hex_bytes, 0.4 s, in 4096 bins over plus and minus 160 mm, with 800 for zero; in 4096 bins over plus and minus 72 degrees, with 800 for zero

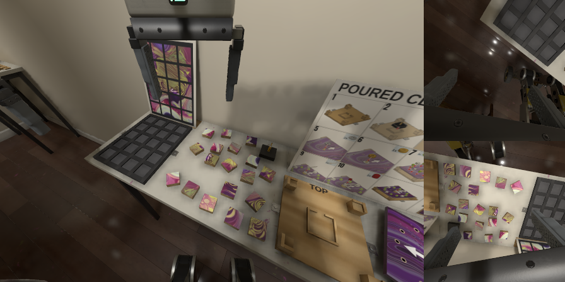R -32 109 220, 0 100 0, -100 0 4, 110. L -420 195 229, 0 100 0, 100 0 -5, 110. Base. Head 3 46. Camera 431, 0 72 70, 100 0 0

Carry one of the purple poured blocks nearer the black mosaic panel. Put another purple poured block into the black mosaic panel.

80080080080080080000080A80580580080080000080C7FF6A9800800
